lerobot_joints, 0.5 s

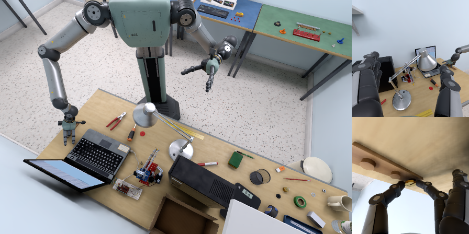R joints 39 64 -70 78 -48 -46 70, 492 -601 28, 19 -51 -84, 93 36 0, 22, tips 0 -21 145, 23 91 138, 0 19 147, -23 93 137. L joints -6 38 39 136 -63 12 152, 483 245 494, 67 -73 -7, -74 -66 -13, 126, tips 0 76 145, 23 -74 147, 0 -74 147, -23 -74 147. Torso joints 822. Base. Camera 997 87 1073, -48 7 -88, 9 100 3
{"right_j1.pos": 39.4, "right_j2.pos": 63.8, "right_j3.pos": -69.9, "right_j4.pos": 78.2, "right_j5.pos": -48.1, "right_j6.pos": -45.9, "right_j7.pos": 69.6, "right_grip.pos": 17, "right_thumb_x.pos": 0.0, "right_thumb_y.pos": -20.6, "right_thumb_z.pos": 145.1, "right_index_x.pos": 23.0, "right_index_y.pos": 91.0, "right_index_z.pos": 138.1, "right_middle_x.pos": 0.0, "right_middle_y.pos": 19.1, "right_middle_z.pos": 147.2, "right_ring_x.pos": -23.0, "right_ring_y.pos": 92.9, "right_ring_z.pos": 137.2, "left_j1.pos": -5.7, "left_j2.pos": 38.2, "left_j3.pos": 38.9, "left_j4.pos": 135.6, "left_j5.pos": -63.4, "left_j6.pos": 11.5, "left_j7.pos": 151.8, "left_grip.pos": 100, "left_thumb_x.pos": 0.0, "left_thumb_y.pos": 75.8, "left_thumb_z.pos": 144.9, "left_index_x.pos": 23.0, "left_index_y.pos": -74.1, "left_index_z.pos": 146.5, "left_middle_x.pos": 0.0, "left_middle_y.pos": -74.1, "left_middle_z.pos": 146.5, "left_ring_x.pos": -23.0, "left_ring_y.pos": -74.1, "left_ring_z.pos": 146.5, "t1.pos": 821.9, "forward.pos": 0.0, "left.pos": 0.0, "turn_left.pos": 0.0}

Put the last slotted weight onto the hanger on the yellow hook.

{"right_j1.pos": 39.3, "right_j2.pos": 70.8, "right_j3.pos": -69.4, "right_j4.pos": 92.0, "right_j5.pos": -49.0, "right_j6.pos": -46.9, "right_j7.pos": 66.6, "right_grip.pos": 5, "right_thumb_x.pos": 0.0, "right_thumb_y.pos": -16.2, "right_thumb_z.pos": 143.7, "right_index_x.pos": 23.0, "right_index_y.pos": 89.8, "right_index_z.pos": 138.4, "right_middle_x.pos": 0.0, "right_middle_y.pos": 12.0, "right_middle_z.pos": 145.0, "right_ring_x.pos": -23.0, "right_ring_y.pos": 92.2, "right_ring_z.pos": 136.9, "left_j1.pos": -5.7, "left_j2.pos": 38.2, "left_j3.pos": 38.9, "left_j4.pos": 135.6, "left_j5.pos": -63.4, "left_j6.pos": 11.5, "left_j7.pos": 151.8, "left_grip.pos": 100, "left_thumb_x.pos": 0.0, "left_thumb_y.pos": 75.8, "left_thumb_z.pos": 144.8, "left_index_x.pos": 23.0, "left_index_y.pos": -74.1, "left_index_z.pos": 146.5, "left_middle_x.pos": 0.0, "left_middle_y.pos": -74.1, "left_middle_z.pos": 146.5, "left_ring_x.pos": -23.0, "left_ring_y.pos": -74.1, "left_ring_z.pos": 146.5, "t1.pos": 821.9, "forward.pos": 0.0, "left.pos": -0.1, "turn_left.pos": 0.0}
